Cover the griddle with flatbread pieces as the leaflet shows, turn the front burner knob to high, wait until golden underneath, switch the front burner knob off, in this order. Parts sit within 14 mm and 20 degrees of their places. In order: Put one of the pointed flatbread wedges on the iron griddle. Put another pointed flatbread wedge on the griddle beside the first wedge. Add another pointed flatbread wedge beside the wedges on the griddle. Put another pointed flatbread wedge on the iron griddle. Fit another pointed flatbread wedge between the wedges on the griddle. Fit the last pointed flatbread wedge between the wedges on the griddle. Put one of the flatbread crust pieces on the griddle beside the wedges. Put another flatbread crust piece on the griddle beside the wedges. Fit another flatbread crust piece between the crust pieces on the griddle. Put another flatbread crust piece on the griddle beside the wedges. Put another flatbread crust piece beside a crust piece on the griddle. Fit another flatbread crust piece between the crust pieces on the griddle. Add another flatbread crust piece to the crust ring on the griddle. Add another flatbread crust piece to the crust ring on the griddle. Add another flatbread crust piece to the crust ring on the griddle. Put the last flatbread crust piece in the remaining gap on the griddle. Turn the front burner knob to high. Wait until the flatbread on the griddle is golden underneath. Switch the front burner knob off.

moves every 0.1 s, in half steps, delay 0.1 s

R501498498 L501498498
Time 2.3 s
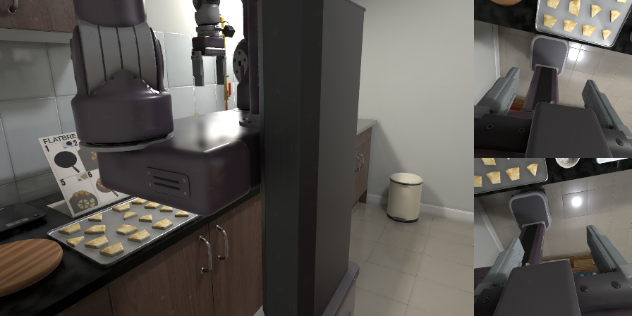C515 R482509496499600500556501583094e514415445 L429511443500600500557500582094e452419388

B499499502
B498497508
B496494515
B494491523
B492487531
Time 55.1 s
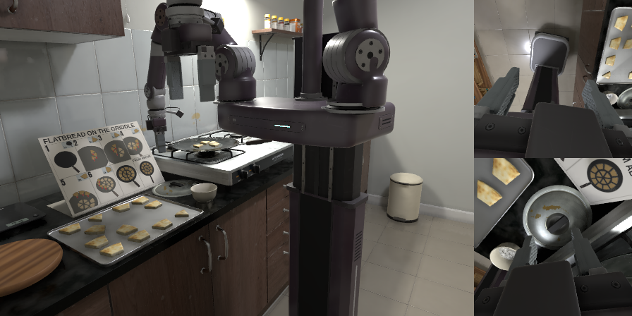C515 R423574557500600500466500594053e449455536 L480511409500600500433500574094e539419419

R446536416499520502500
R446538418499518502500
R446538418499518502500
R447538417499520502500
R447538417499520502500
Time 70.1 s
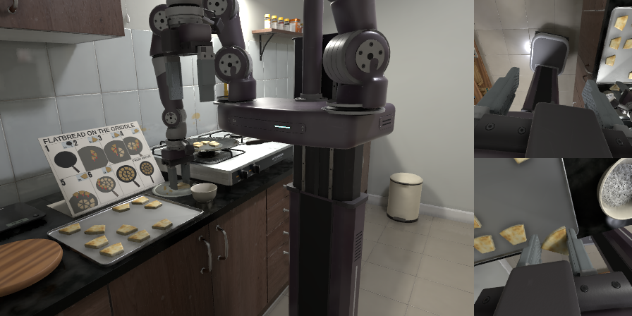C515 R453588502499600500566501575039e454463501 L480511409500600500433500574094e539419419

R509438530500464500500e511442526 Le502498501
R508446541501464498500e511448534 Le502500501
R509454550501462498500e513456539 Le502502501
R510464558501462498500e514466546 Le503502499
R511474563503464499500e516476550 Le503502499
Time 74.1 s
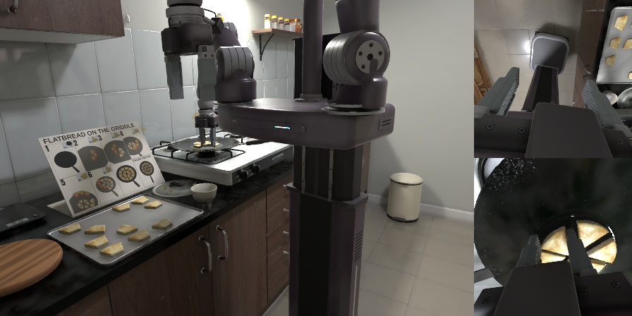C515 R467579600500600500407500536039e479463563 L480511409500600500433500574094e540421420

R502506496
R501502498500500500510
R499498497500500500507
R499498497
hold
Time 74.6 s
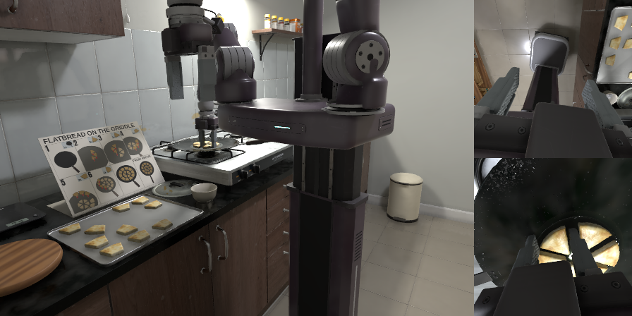C515 R467581600499600500407500536046e479464563 L480511409500600500433500574094e540421420

R501484498
R502460496
R497450476500502500500
R488456443500504500500
R481472414500504500500
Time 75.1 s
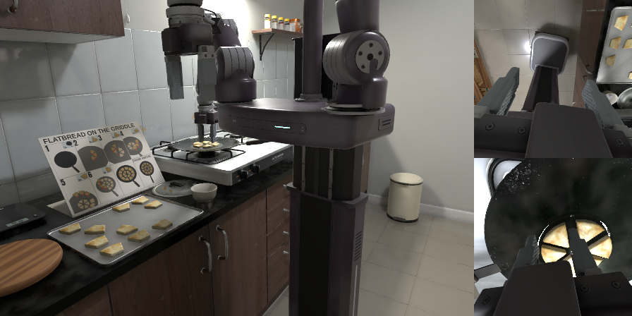C515 R466573596499600500407499537046e479458560 L480511409500600500433500574094e540421420

R479486397498506499500
R476496389498506499512
R474500388498504499500
R477500387497504501500
R477500387499506502500
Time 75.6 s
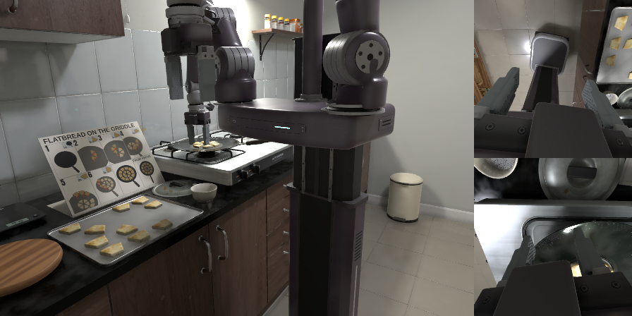C515 R460570569500600501409500541058e473447549 L480511409500600500433500574094e540421420

R477500387500506500500
R477500387498504499500
R476500389497504501500e449492452 Le500502500
R477500387497506501500e445494447
R479504388500506500500e444500435
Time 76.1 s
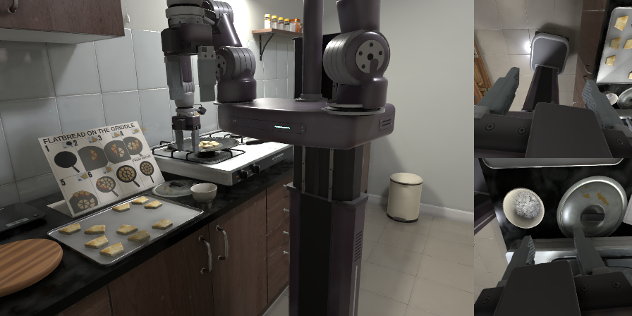C515 R454570539500600500411500546058e462443535 L480511409500600500433500574094e540421420

R478506390500504500500e446504423
R478512390497504501500
R479524393497506501500
R480540398497506501500
R480556407497504501500
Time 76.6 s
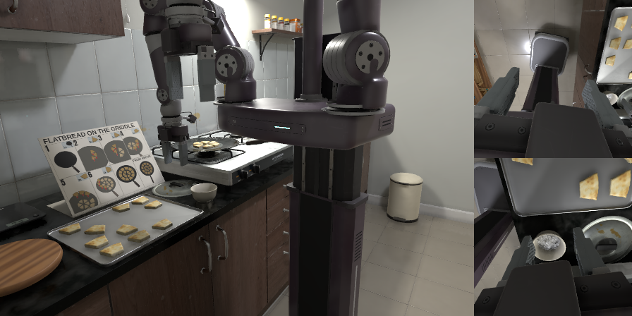C515 R448575510501600502414500550058e446446513 L480511409500600500433500574094e540421420

R482568413496504503500
R484574421496506503500
R487578424
R486574429499504502500
R490562440499504502500
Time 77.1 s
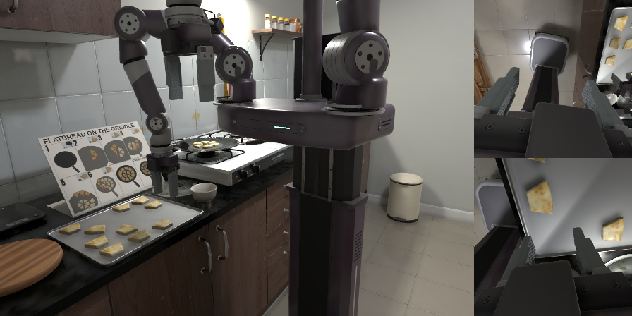C515 R443594488501600501416500554058e433465489 L480511409500600500433500574094e540421420

R493550451
R497532469
R499514486
hold
hold
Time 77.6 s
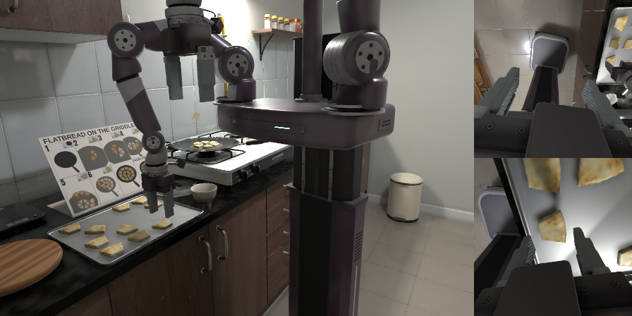C515 R441604479500600501417500555058e431477476 L480511409500600500433500574094e540421420

hold
R502516501
R504532502
R504532502
R501526503499498502500
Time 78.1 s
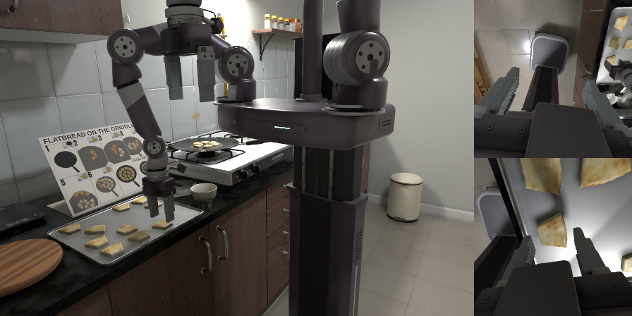C515 R441608479500600500416500555058e430481476 L480511409500600500433500574094e540421420

R502520501
R504516500
R503508499
R502504501
hold
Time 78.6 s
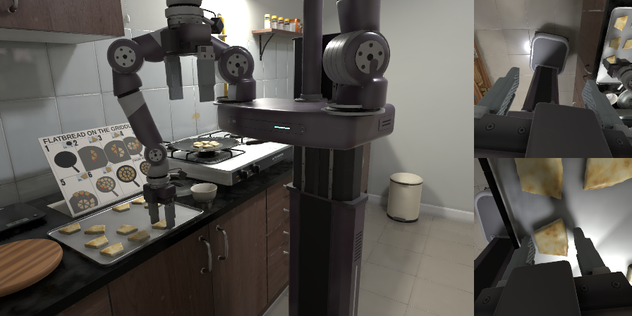C515 R441613479500600500416500554058e429487476 L480511409500600500433500574094e540421420

R503498499500500500482
hold
hold
R502498501500500500494
hold
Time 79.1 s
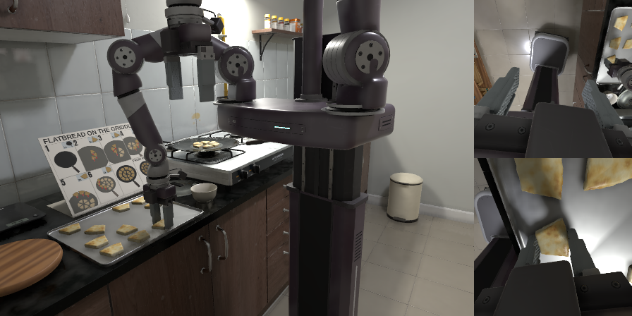C515 R441613479500600500416500554042e429487476 L480511409500600500433500574094e540421420

hold
hold
hold
R504474500
R504448505500504500500
R507428520500514500500
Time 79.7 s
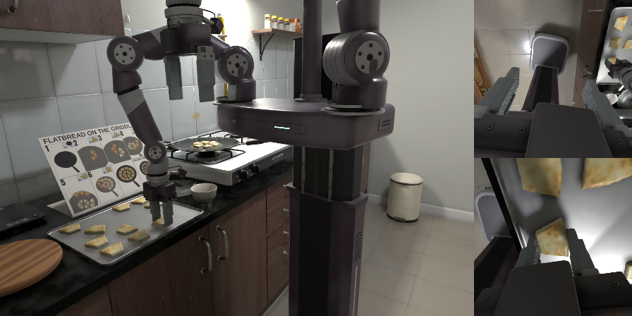C515 R441610479500600500416500555042e429485477 L480511409500600500433500574094e540421420

R513420539500522500500
R517416557500528500500
R520418568501530498500
R522418573501532498500
R522422576501532498500
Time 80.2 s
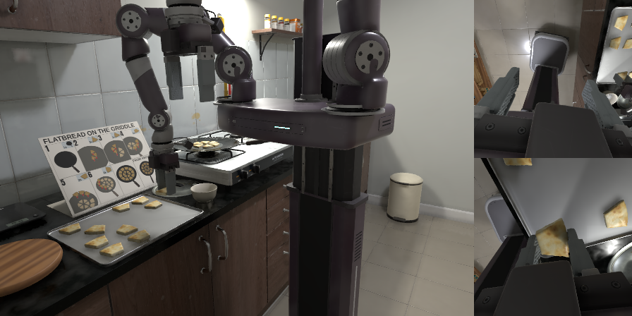C515 R444588493499600499431500572042e434464491 L480511409500600500433500574094e540421420

R524430581501530498500
R526438587503530499500
R528452595503532499500
R529466602501532498500
R528482604501530498500
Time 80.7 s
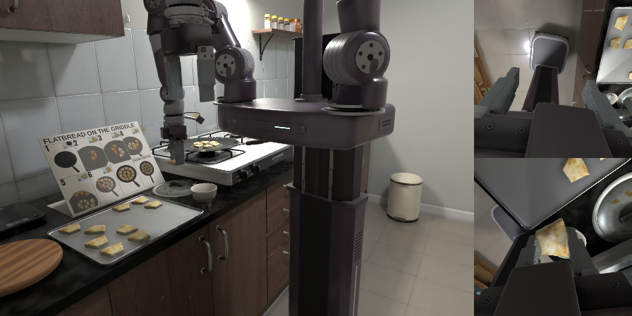C515 R450572516499600499455501589042e448445515 L480511409500600500433500574094e540421420

R527492606504530497500
R528494608504532497500e549500570 Le500502500
R527494606503532499500
R526496607502532501500
R527496610500532500500
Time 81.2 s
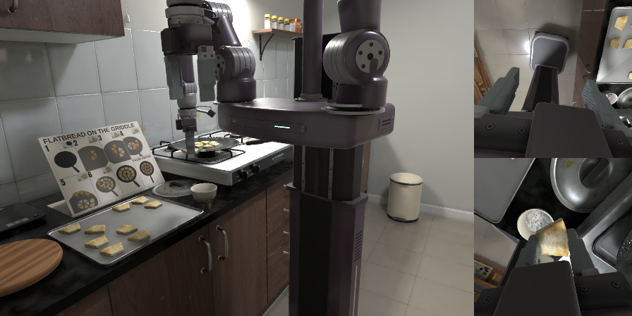C515 R457571545500600500482500598042e462444537 L480511409500600500433500574094e540422420

R529496609500532500500
R530498608503532499500
R530498608503530499500
R530498608501530498500
R529498607501532498500
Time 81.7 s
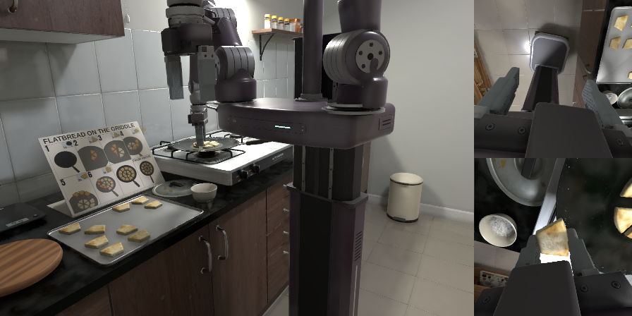C515 R464571574499600499511501599042e474447550 L480511409500600500433500574094e540422420

R529498607503532499500
R530498608505532498500
R530498608506530497500
R530498608510530494500
R530498608513532493500
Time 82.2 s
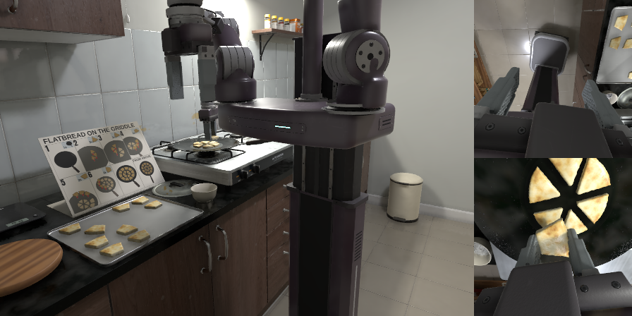C515 R471571603501600501539499592042e482457561 L480511409500600500433500574094e540422420

R529496605514530492500
R527496597515526492500
R522498576512520495500
R518498555
R510498528503504499500
